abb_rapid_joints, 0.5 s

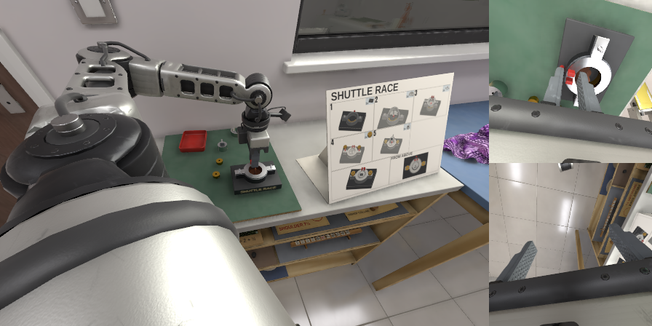R joints 144 37 -103 107 -43 98 -111, 318 -125 372, 0 0 -100, 0 100 0, 110. L joints 89 86 -99 119 -95 81 8, 339 376 68, 0 0 -100, -43 -90 0, 22. Torso joints 352. Base. Head 55 45. Camera 87 67 448, 41 58 -70, 82 -57 0
T_ROB_R: MoveAbsJ [143.8,36.6,-102.6,106.7,-43.4,98.0,-111.4], vmax, fine, tool0;
T_ROB_R: g_MoveTo 110.0;
T_ROB_L: MoveAbsJ [88.9,85.9,-98.9,119.3,-95.1,81.3,8.4], vmax, fine, tool0;
T_ROB_L: g_MoveTo 21.6;
Set_torso [352.3];
Set_base [0.0,0.0,0.0];
Set_head [54.9,44.6];

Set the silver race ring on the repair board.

T_ROB_L: MoveAbsJ [88.9,86.1,-98.8,119.4,-95.2,81.2,8.5], vmax, fine, tool0;
T_ROB_L: g_MoveTo 0.0;
Set_base [-0.2,0.0,0.0];
